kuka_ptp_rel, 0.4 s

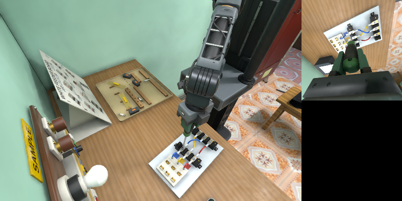R joints -31 28 89 -1 64 127, 485 250 1016, 0 -1 -100, -99 11 0, 31. Torso joints 498. Base. Camera 796 447 1484, -41 -56 -72, -81 58 0

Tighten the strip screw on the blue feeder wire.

PTP_REL {A1 -0.12, A2 -0.77, A3 1.20, A4 -0.22, A5 -0.99, A6 -51.18}
GRIP(21.7)
